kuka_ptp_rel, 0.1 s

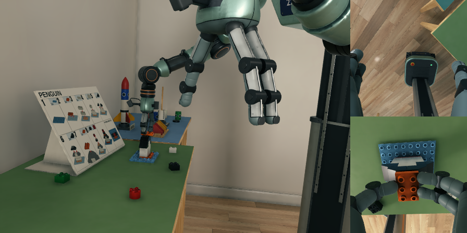R joints -18 52 81 55 -66 121, 319 -553 100, 1 0 -100, -62 -78 -1, 25, tips 0 -23 130, 12 19 131, -12 19 131. L joints 39 -6 76 -6 -115 92, 593 189 315, 0 0 -100, 0 -100 0, 126, tips 0 75 145, 12 -74 147, -12 -74 147. Torso joints 863. Base. Camera 837 469 349, -53 -83 -15, -85 53 6

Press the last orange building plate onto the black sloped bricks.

R: PTP_REL {A1 0.31, A2 -0.20, A3 -0.27, A4 -0.15, A5 -0.12, A6 -0.20}
R: GRIP(10.4)
